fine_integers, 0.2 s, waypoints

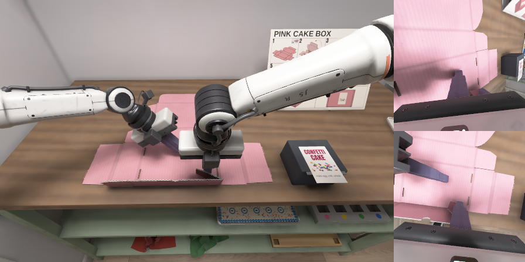R 424 -29 909, 20 0 -98, 1 -100 1, 0. L 504 34 877, 2 -58 -81, 1 -81 58, 0. Base. Head 0 46. Camera 149 0 1342, 70 0 -72, 0 -100 0
42423,-2899,90940,31193,156,3228,0,50411,3448,87715,25187,209,209,0,0,0,0,3,8007

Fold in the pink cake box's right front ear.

41224,-2006,90440,31248,171,3215,0,50222,3562,86851,25304,208,110,13,14,7,2,3,8005
